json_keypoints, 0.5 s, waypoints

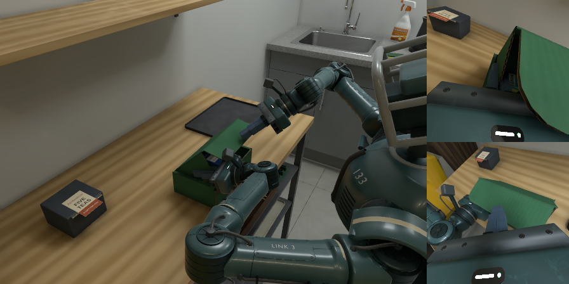R 431 -45 1077, 64 52 -57, 62 -79 -2, 0. L 525 63 980, 96 0 -29, 3 -100 9, 2. Base. Camera 160 676 1558, 38 -74 -55, -89 -46 0
{"right": {"points": [353.8, -107.2, 1144.7, 424.7, -37.5, 1076.8, 437.1, -53.2, 1076.5]}, "left": {"points": [410.6, 62.3, 1015.5, 525.6, 51.4, 981.2, 524.9, 73.8, 979.2]}, "base": [0.0, 0.0, 0.000]}

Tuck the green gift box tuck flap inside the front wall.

{"right": {"points": [376.7, -93.1, 1145.2, 440.2, -12.0, 1082.3, 457.3, -29.3, 1082.1]}, "left": {"points": [411.2, 62.1, 1015.3, 526.1, 50.8, 980.4, 525.3, 74.3, 978.3]}, "base": [0.0, -0.2, 0.000]}
